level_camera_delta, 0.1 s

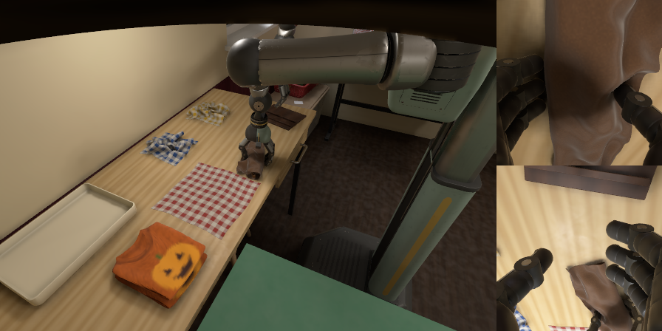R 102 525 1063, -13 99 7, 88 15 -45, 48, tips 0 -34 145, 23 32 146, 0 32 147, -23 32 146. L 35 647 827, -3 100 1, -99 -3 10, 63, tips 0 41 145, 23 -39 147, 0 -39 147, -23 -39 147. Base. Camera 1446, 0 64 77, 100 -1 0

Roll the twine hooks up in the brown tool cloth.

R500500500500500500501t500500500i500500500m500500500r500500500 L501500500500500500496t500496500i500502500m500502500r500502500
